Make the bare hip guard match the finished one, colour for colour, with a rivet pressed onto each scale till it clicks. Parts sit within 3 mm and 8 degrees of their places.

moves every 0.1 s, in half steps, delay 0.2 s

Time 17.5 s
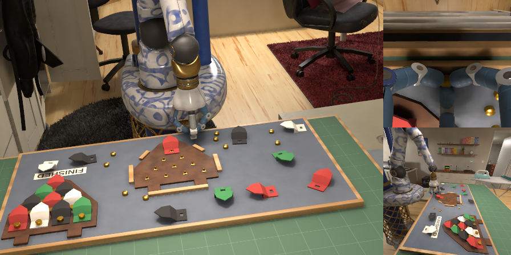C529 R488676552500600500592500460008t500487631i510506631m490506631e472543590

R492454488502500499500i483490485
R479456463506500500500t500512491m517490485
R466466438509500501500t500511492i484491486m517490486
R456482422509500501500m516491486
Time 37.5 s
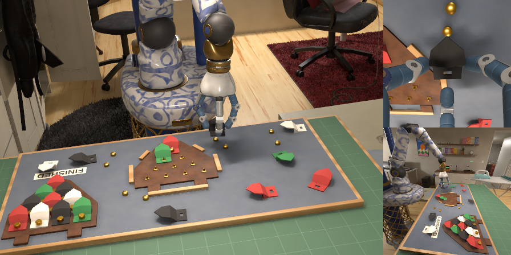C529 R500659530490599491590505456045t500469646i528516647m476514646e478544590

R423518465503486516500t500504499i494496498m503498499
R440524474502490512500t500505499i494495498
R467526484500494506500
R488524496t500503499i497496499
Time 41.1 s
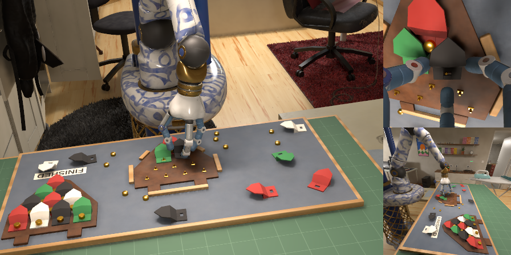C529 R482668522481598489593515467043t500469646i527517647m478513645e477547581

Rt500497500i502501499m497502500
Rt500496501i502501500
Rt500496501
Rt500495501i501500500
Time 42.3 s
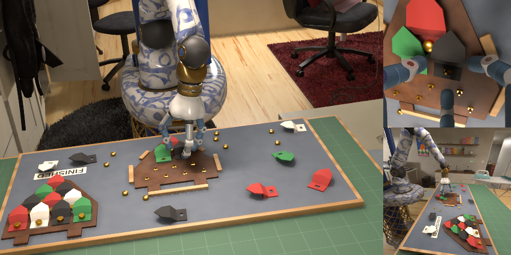C529 R483668521481598489593514467052t500464646i530518646m474515645e477547581

R500484500t500499500
R497476499501500497500t500503500i501500500
R481472488507506485500t500504500m499501501
R467472477514512474500t500503500
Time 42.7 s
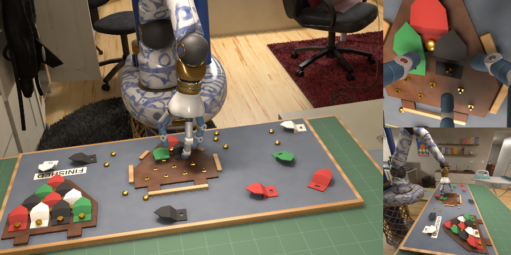C529 R482666521482598489593514467063t500457647i533520646m467519646e477547582

R466476474514512472500
R475484481511508477500
R489492491
R496498495
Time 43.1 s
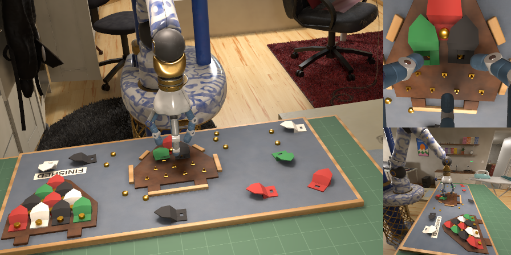C529 R477661517499600499592501461062t500461647i533520646m467520647e468547581

R500500500
hold
hold
R506502504498500505500
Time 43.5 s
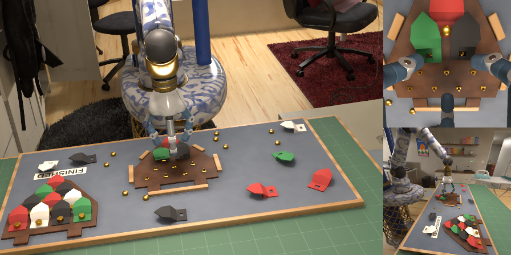C529 R476660517500600500592500461062t500461647i533520646m467520647e467547580

R513504508493500511500
R524506515486498522500
R530510519482498527500
R529510517483498525500
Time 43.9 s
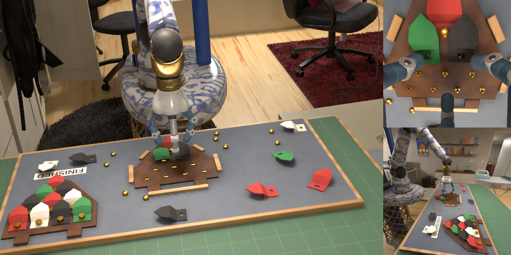C529 R478661518492600495592505461062t500461647i533520646m467520647e471546582

R519506512487500517500
R508504506
R503502503499500503500
hold
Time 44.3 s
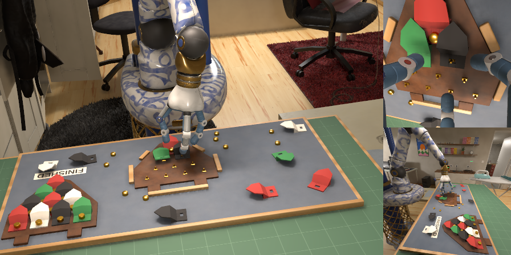C529 R482663521480597485591513460062t500461647i533520646m467520647e477545585

hold
R500508500
R502516499500498500500
R499520498
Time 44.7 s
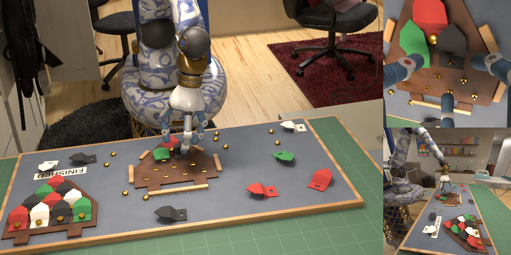C529 R482663521480597485591513461062t500461647i533520646m467520647e477545585

R497518499
R494512500
R494504500
R494500500
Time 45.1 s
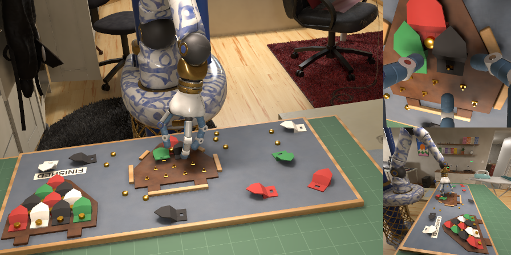C529 R482667521480597485591513461062t500461647i533520646m467520647e478547583

R496500499
hold
hold
R503496501
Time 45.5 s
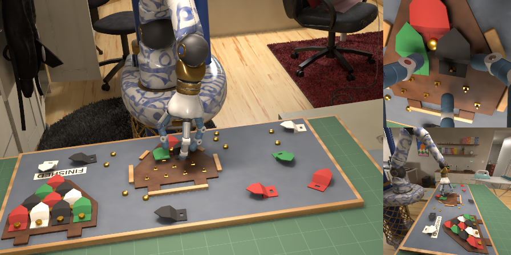C529 R481667521480597485591513461062t500461647i533520646m467520647e478547582

R504494501
R504494501
hold
hold
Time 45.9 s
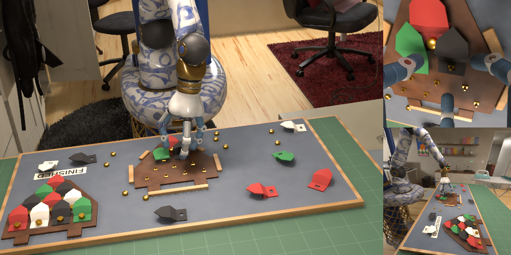C529 R482666521480597485591513461062t500461647i533520646m467520647e478546583

hold
R500498500t500502500i499499500m501499500
R500496500t500508498i491494498m509494498
R500486500t500503500i499499500m502498500
R499476498501500497500t500506498i493496498m507496498
R497474492510502486500t500498501i502501501m497502501
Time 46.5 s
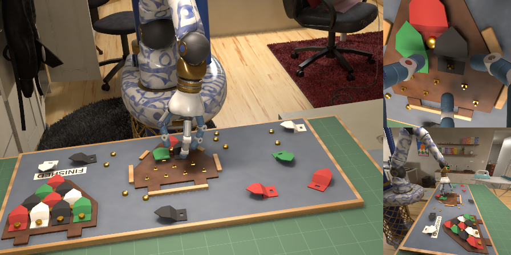C529 R482666521480597485591513461052t500465646i529517646m471517646e477546584

R497478484520502472500i502501501
R495486480521502469500t500497501m496502501
R499492484517500475500
R501498491508500487500
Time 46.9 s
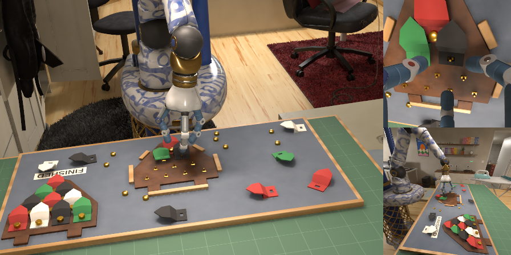C529 R482661520489599492592507461053t500465647i529517646m470517646e473546583

R499500498502500495500
hold
hold
Rt500503500i498499500m503499500
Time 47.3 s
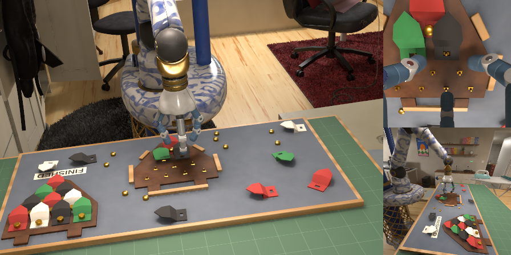C529 R482660518500600500592500461055t500464647i531518647m469518647e469547580

R497500499t500509500i493496500m507496500
R494500500t500512500i490494500m510494500
R491502499497500499500t500512500i490494500m510494500
R489502499496498499500t500512500i489494500m511494500
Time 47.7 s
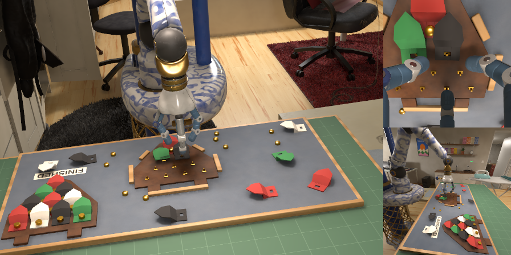C529 R482660518500600500592500461046t500470647i527516647m473516647e469547580

R487500498496498499500t500503499i496498499m504497499
R484500497496498499500t500514494i482490491m518490491
R480502498496498499500t500503500i497498500m503498500
R478504499494496500500t500506498i492496497m508496497
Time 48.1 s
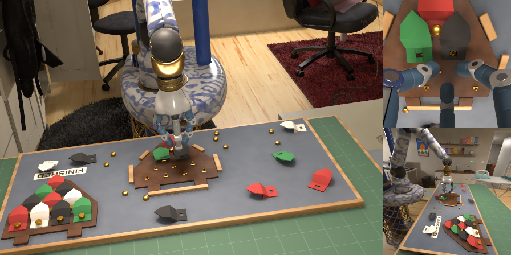C529 R479661517501600497593498462022t500481646i517510646m483510646e468547581

R478504497493496498500t500515492i482490488m518490488
R475506496493498498500t500500501i500500501m501500500
R478506497494498500500t500506497i491495495m509495495
R480506498494498500500t500493504i507504505m493504505
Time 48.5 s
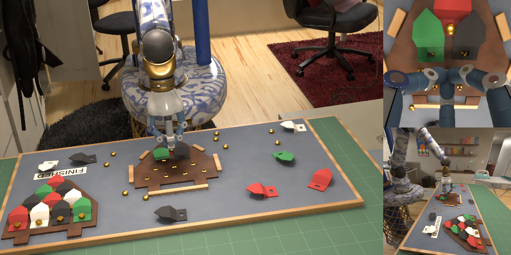C529 R475662516502600493593496465000t500492642i506503641m494503641e466546582

R485506499494498500500t500494503
R489506498
R493506498
R496506499
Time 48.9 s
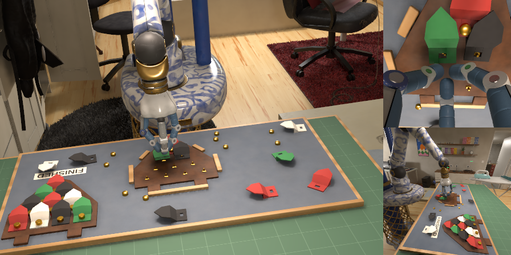C529 R471663516502599489594494466012t500486646i512507646m488506646e464546582

hold
R498502501
hold
hold
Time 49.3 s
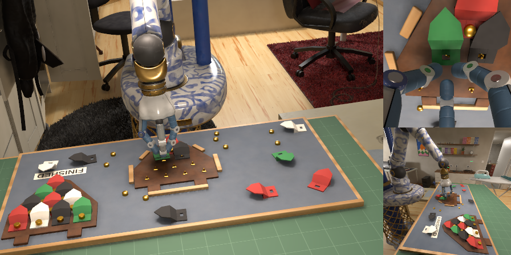C529 R470664516502599488594494466013t500485647i513507647m487507647e464546582

hold
R502510499500498500500
R504518499
R502518499
R500514500
R500510500
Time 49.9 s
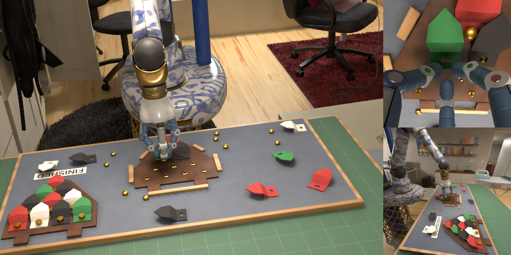C529 R471667516502599489594494467013t500485647i513507647m487507647e464547580

R500510500
R500508500
R500506500
R500508500
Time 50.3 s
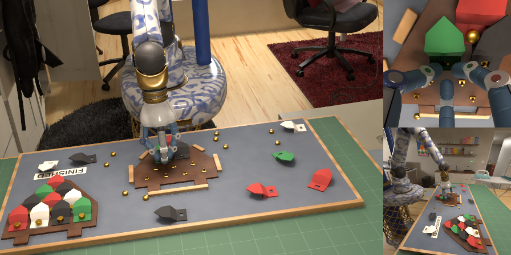C529 R470669516502599488594494467013t500485646i512507646m487507647e464548579

R500508500
Ri502501501
R500504500
R500500500i503501502
R500496500t500499501i504501502
Ri504502502
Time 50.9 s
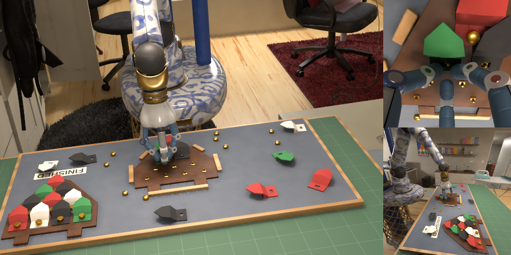C529 R470669516502599489594494467012t500486646i511507645m487507647e464548578

hold
Ri500501500
hold
Rt500498500i502501500m498502500
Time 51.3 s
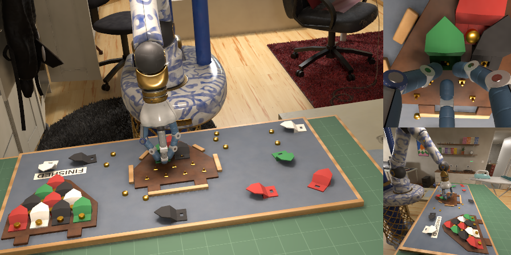C529 R470669516502599489594494467015t500485647i514508647m487507647e464548579

R500498500t500492500i506503500m493505500
R500496500t500485499i511506500m488507500
R500490500t500479499i514508500m485508500
R500482500t500486500i512507500m487507500
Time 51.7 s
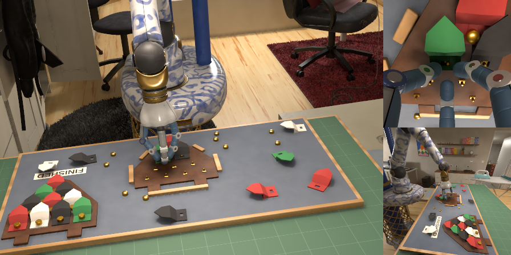C529 R470668516502599489594494467023t500480647i517510647m483510646e464548579

R500470500506504500500t500494500
R501464502513508502500
R503472501518508502500m499501500
R503482501515506501500
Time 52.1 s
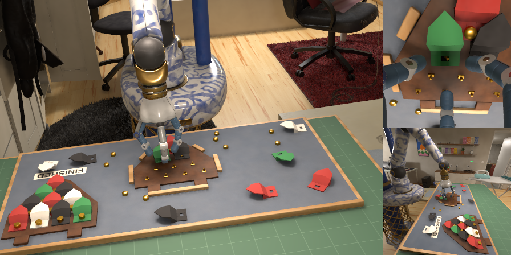C529 R470665516502599490594495466054t500464646i529517647m470517647e464547581

R501492502509504501500
hold
R500500500
hold
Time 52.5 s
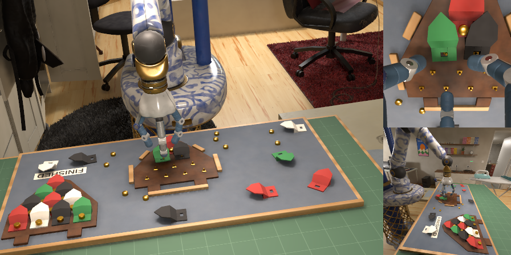C529 R471661516500600499592500461055t500464646i531518647m469518647e465547580

Rt500497500i503502500m497501500
R499500503498500494500
R496502506495500487500m498501500
R489506512492502477500m499501500
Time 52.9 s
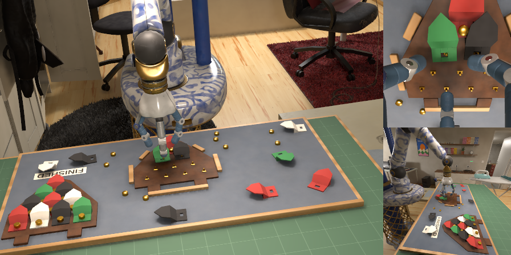C529 R471661516500600500592500461057t500463646i531518647m469518647e465547580

R486508515488502470500
R487508513488502472500
R490506508491500480500
R497504503496500489500
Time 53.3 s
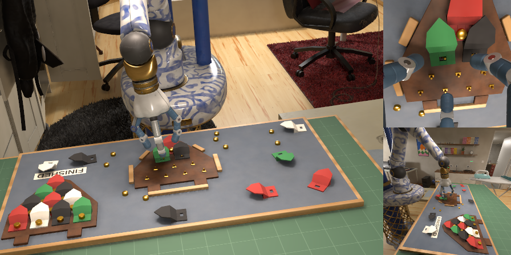C529 R469662519517598493590482460062t500461646i534520647m466519647e458546583

hold
hold
hold
R498508501
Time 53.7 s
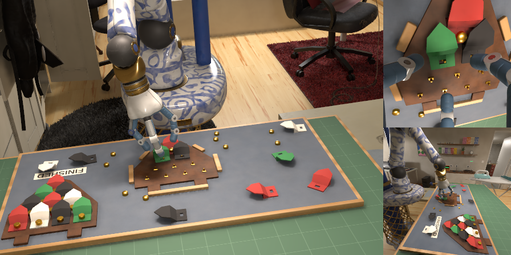C529 R469663519524597491588475461062t500461646i534520647m466519647e456546584

R499518503
R501522502e504506486
R503520501
R506512500
